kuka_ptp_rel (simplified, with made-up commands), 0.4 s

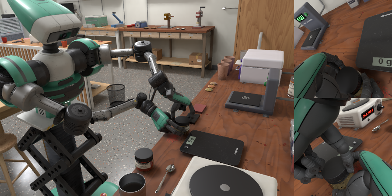R joints 70 -9 -89 69 -2 -87 163, 589 170 24, 71 45 -54, 53 -85 -1, 59, tips 16 14 124, 24 88 126, 6 89 125, -10 43 56, -22 42 51. L joints 102 36 -101 92 57 -87 100, 595 174 61, -1 0 -100, -76 -65 1, 56, tips 14 -8 124, 22 -81 125, 4 -77 125, -10 -43 56, -22 -42 50. Torso joints 235. Camera 907 -681 564, -45 80 -40, 88 48 -5

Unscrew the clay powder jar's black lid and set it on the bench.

R: PTP_REL {A1 0.01, A2 -0.04, A3 -0.04, A4 0.09, A5 -0.03, A6 -0.14, A7 0.01}
R: GRIP(44.6)
L: PTP_REL {A1 0.30, A2 1.70, A3 0.26, A4 1.91, A5 -0.75, A6 2.48, A7 -3.57}
L: GRIP(61.7)
L: SET_thumb({thumb_x -0.1, thumb_y 6.3, thumb_z -0.3})
L: SET_index({index_x -0.3, index_y -4.6, index_z 0.1})
L: SET_middle({middle_x -0.6, middle_y -5.2, middle_z 0.3})
